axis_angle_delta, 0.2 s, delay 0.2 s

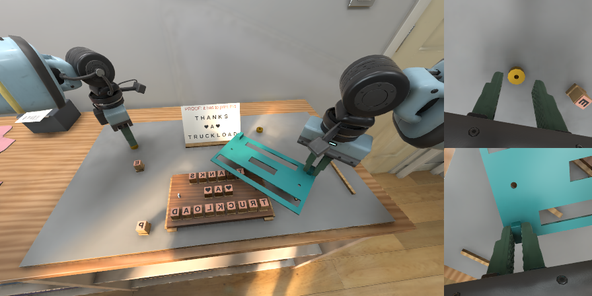R 453 -220 901, 0 0 -100, 61 79 0, 11. L 586 285 877, -1 0 -100, -81 -58 1, 37. Base. Head 0 47. Camera 220 0 1223, 68 0 -73, 0 -100 0

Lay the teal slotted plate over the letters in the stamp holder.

right position: 0.6 7.9 0.0; rotation: 0.02 0.00 1.00 27.3; gripper: 0.0
left position: 0.0 0.0 0.0
base: 0.0 0.0 0.0
head: -0.1 0.0
